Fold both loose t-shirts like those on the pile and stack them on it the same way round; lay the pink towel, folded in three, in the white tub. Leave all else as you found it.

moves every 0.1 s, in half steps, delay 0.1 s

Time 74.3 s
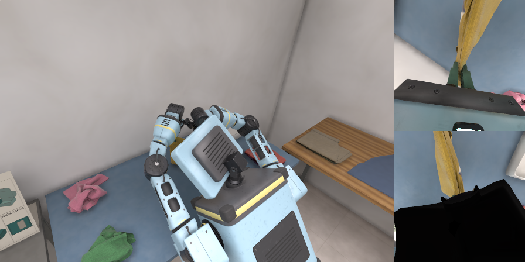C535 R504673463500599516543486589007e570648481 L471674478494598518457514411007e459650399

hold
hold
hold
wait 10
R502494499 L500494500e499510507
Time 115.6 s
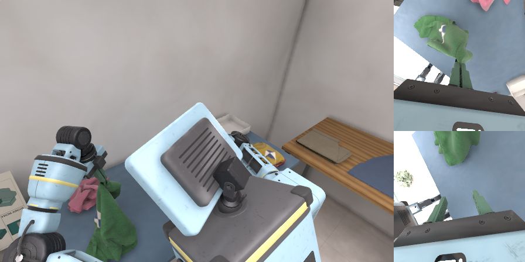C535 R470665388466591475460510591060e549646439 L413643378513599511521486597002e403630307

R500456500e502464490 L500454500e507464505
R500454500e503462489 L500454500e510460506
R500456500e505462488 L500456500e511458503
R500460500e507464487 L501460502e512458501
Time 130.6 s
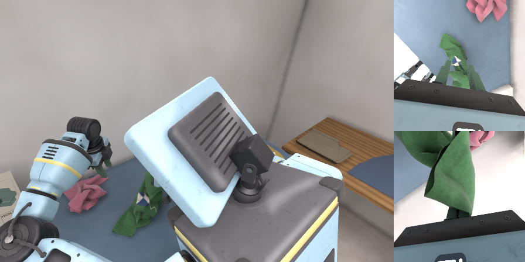C535 R450666409428536559430460440002e546644429 L414639384503599514504486599040e407613305

R532510522463506499500 L488520508497534508500
R533510524464506501500 L494524510497534506500
R533512524464506501500 L496534509497534506500
R530510523466504500500 L496538509497534506500
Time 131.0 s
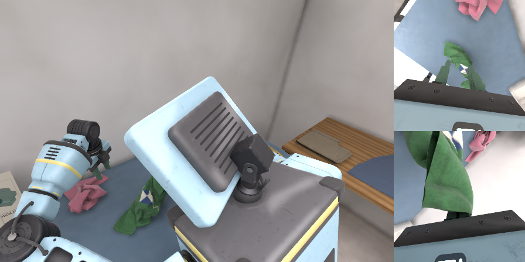C535 R457668414431552550428446456002e556646433 L411644385501599511530490595040e407614306

R529510521466504500500 L494542510497534506500
R525510518464506501500 L498548513498534505500
R524510519464508501500 L498552514499534507500
R523512518470514498500 L500556513497534508500
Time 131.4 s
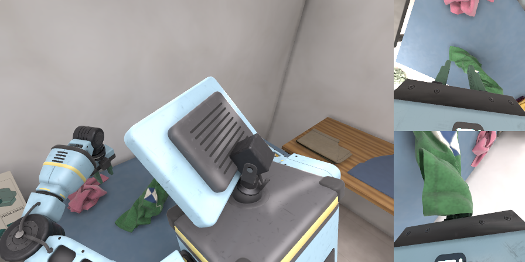C535 R463670418432563538427437474002e566648436 L410653388499600509553493584040e407618308

R520512517475520495500 L500556513497534506500
R520512517477522494500 L501560515498534505500
R520514517477524494500 L503560514498532505500e504518512
R517514516476524497500 L506538511497520504500
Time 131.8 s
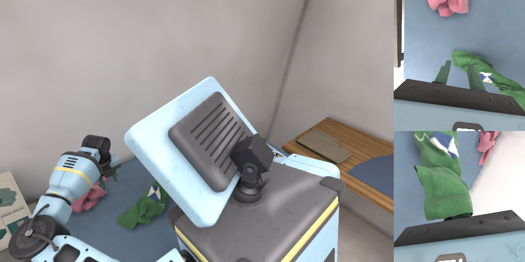C535 R468672422438572532424436498002e570649436 L410666391496600507574498568040e408624311

R517514516476524497500
R518514518477524494500 L500500500
R518514518477524494500
R516516519477524494500
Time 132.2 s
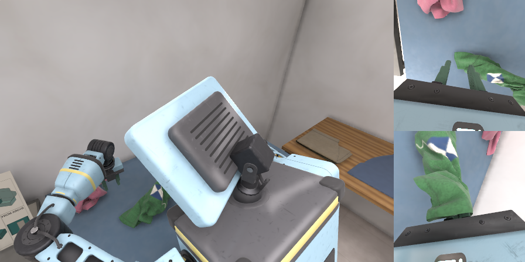C535 R472675426446579528423440523002e572651436 L411671392495600507579500561040e408625312

R516518519477524494500
R516516519478524496500
R515518517476524497500
R515518517475524495500
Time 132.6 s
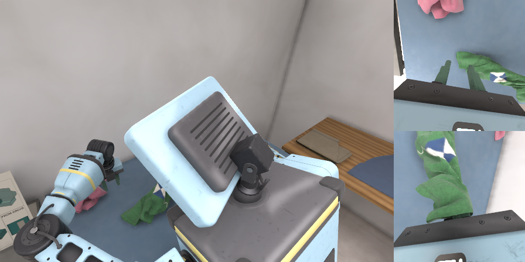C535 R475679430454586523427449546002e573653436 L411671392495600507579500561040e408625312

R514518518477524494500
R513518516478524496500e505502502
R513520516476524497500
R512520519475524495500
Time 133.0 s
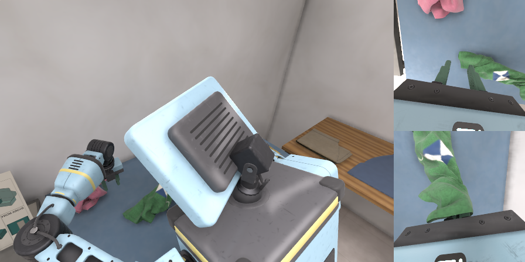C535 R478683433460591514436462567002e574654435 L411671392495600507579500561040e408625312

R511518517478522496500
R507512510487514498500
hold
R500500500
